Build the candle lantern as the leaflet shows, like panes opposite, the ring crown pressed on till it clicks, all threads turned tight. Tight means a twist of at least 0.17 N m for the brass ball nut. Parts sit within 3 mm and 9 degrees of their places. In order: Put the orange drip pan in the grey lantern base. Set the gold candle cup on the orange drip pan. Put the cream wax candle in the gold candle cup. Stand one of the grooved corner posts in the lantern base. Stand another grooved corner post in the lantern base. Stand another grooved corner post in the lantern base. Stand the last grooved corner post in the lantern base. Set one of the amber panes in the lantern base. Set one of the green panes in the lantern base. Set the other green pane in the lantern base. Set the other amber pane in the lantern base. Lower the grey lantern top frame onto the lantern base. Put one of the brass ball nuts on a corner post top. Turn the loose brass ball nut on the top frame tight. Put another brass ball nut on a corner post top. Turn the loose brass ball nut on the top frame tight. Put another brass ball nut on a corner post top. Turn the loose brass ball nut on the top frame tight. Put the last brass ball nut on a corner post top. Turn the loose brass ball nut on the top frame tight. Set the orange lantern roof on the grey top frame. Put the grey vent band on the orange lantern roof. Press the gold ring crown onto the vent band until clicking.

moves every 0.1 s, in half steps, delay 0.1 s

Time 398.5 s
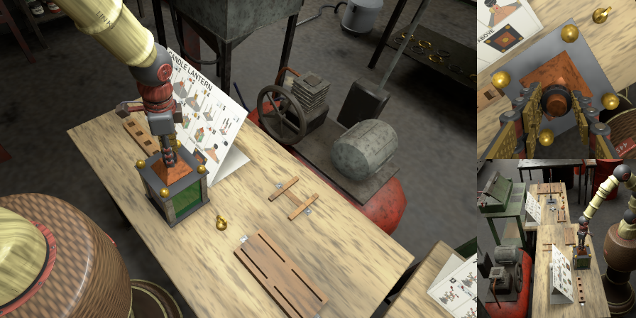C552 R462654372501600500520500402036e424500324

R499500497500500500511
hold
hold
hold
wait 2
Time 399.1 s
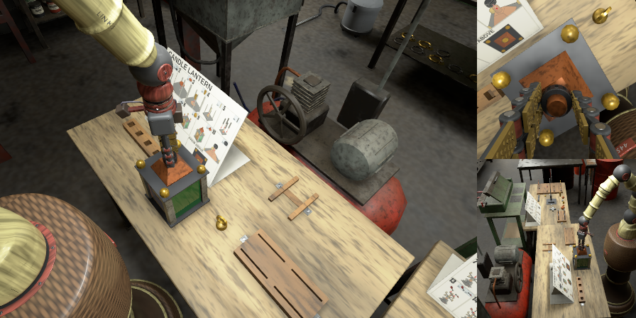C552 R462655372501600500520500402042e424500324

R500496496
hold
hold
hold
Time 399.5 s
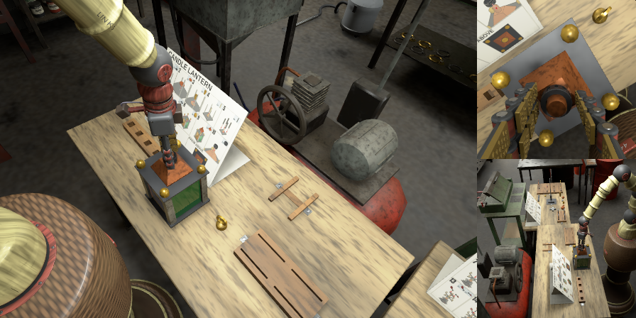C552 R462655372501600500520500402047e424500324

hold
R501474498
R503450495502500501481
R518426487
